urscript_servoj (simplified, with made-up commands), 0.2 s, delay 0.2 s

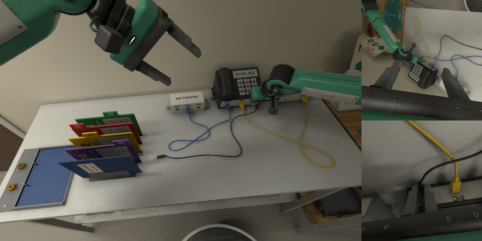R joints 70 40 -89 91 -122 68 -123, 677 -215 39, 31 0 -95, 0 100 0, 11. L joints 102 58 -81 118 126 -64 61, 484 123 416, 0 -70 -71, -1 71 -70, 79. Torso joints 613. Base. Camera 178 134 643, 59 -1 -80, -8 -100 -5
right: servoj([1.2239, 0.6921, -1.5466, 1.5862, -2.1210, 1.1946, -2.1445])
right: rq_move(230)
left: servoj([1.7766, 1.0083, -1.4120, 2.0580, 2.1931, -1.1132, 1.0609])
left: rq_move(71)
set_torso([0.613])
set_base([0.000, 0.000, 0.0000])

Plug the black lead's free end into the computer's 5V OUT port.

right: servoj([1.2629, 0.7077, -1.5364, 1.6740, -2.0967, 1.2528, -2.1362])
right: rq_move(184)
